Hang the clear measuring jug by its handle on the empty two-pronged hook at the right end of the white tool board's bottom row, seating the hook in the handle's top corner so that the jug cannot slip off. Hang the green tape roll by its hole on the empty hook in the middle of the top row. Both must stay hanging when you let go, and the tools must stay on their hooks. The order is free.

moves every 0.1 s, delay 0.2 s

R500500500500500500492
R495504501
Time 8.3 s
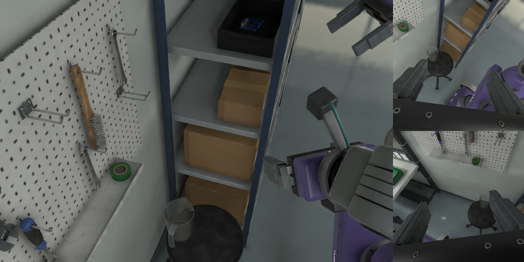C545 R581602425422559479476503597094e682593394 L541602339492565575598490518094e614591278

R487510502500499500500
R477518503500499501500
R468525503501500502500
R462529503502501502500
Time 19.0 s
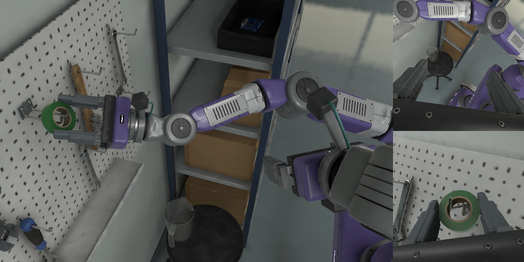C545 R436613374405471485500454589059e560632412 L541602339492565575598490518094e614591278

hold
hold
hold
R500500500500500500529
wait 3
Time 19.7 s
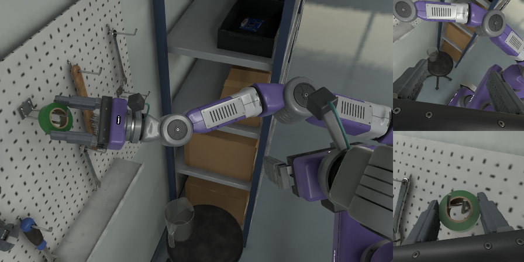C545 R434614375405471485500454589059e559634410 L541602339492565575598490518094e614591278

hold
hold
hold
hold
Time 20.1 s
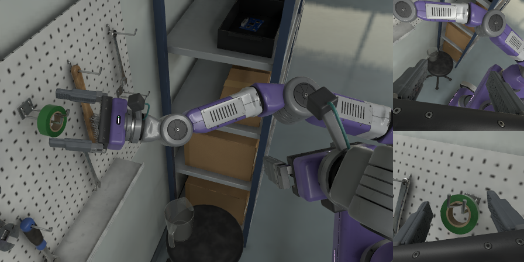C545 R434614375405471485500454589088e559634410 L541602339492565575598490518094e614591278

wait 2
R509503501
R518506503
R526509506
R531513507500500499460
R530523510500499497460
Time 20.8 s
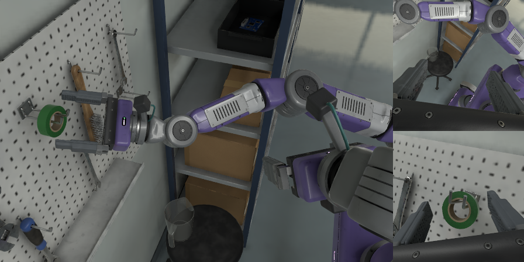C545 R438615375405471485500454589088e561631416 L541602339493565575598490518094e614591278

R526533512499499494460e514489527
R519539513499500489500e513488519
R514539512500501485471
R510533510500503482500
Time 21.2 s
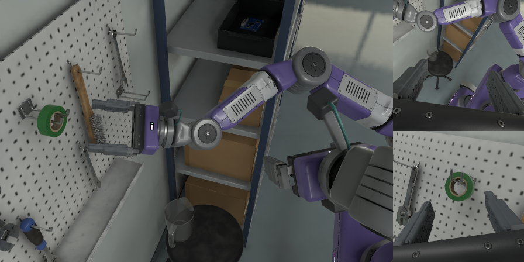C545 R450625379404475485497455589074e567625429 L541602339493565575598490518094e614591278

R508529507500503481500
R508526505500503482500
R509527508500503482500
R511530510498501481500
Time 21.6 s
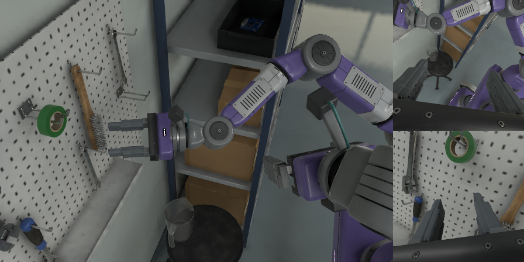C545 R455639384401499488489457589048e572618432 L541602339493565575598490518094e614591278

R513535514497500481500
R515540516496498482500
R515542517495497483500
R515543518495496485500
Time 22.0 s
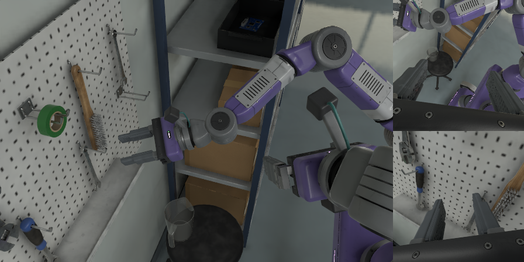C545 R460653388404526490480463591045e576612431 L541602339493565575598490518094e614591278

R515543519495495486500
R516545520494494487500
R516545520494493489500
R516546520494493490500
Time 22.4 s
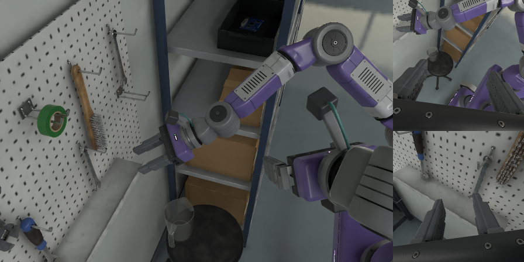C545 R466671396413546482468476591045e578612436 L541602339492565575598490518094e614591278

R515546520494493491500
R514546520495493492500
R514546521495493494500
R514546520496493495500
